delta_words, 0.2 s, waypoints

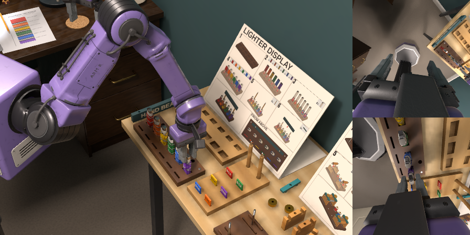R 32 1136 1033, 0 100 0, 86 0 51, 25. L -275 901 1372, 0 100 0, 86 0 -51, 94. Base. Camera 1225, 0 69 72, 100 0 0

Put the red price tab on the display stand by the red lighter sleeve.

R right 27 up 36 near 4 L left 1 tipaway 0 B500500500
